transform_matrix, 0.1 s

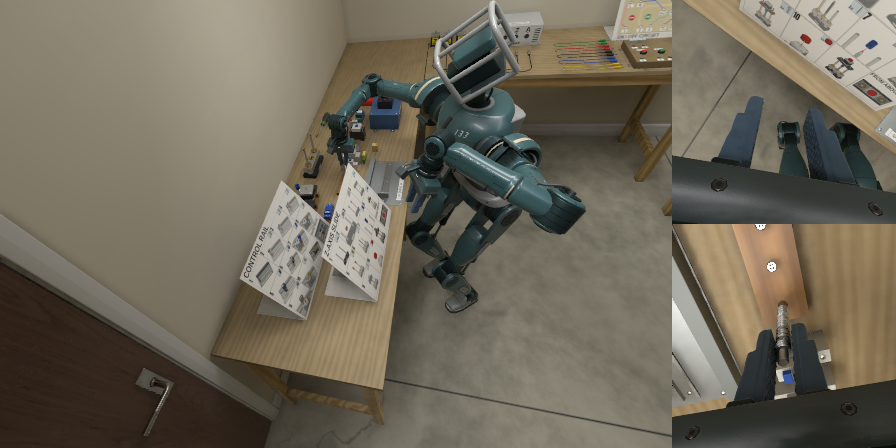R 420 -327 927, 0 -1 -100, 82 -57 1, 14. L 381 217 1160, 30 -6 -95, -19 -98 0, 35. Base. Camera 717 807 1912, -11 -64 -76, -92 35 -16
right matrix: 0.571 0.821 0.003 0.420 0.821 -0.571 -0.007 -0.327 -0.004 0.007 -1.000 0.927; gripper: 0.014
left matrix: 0.934 -0.189 0.303 0.381 -0.179 -0.982 -0.061 0.217 0.309 0.003 -0.951 1.160; gripper: 0.035
base: 0.000 0.000 0.000

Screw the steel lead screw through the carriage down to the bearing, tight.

right matrix: 0.571 0.821 0.003 0.419 0.821 -0.571 -0.007 -0.327 -0.004 0.006 -1.000 0.928; gripper: 0.000
left matrix: 0.934 -0.189 0.302 0.381 -0.179 -0.982 -0.061 0.217 0.308 0.003 -0.951 1.160
